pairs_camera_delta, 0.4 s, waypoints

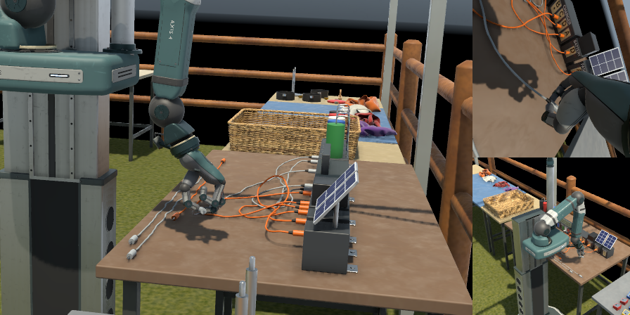R -77 124 1477, -16 98 -9, 95 18 27, 0, tips 18 36 105, 18 57 108, 7 43 64. Base. Camera 498, 4 -98 -21

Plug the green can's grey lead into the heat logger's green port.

position x=+47 y=-39 z=+13 rotation rx=-5.3 ry=-25.2 rz=+6.4 grip=+1 thumb thumb_x=+1 thumb_y=+8 thumb_z=-4 index index_x=+2 index_y=-10 index_z=-6 middle middle_x=+0 middle_y=+1 middle_z=-1 | base forward=+0 left=+0 turn_left=+0.0
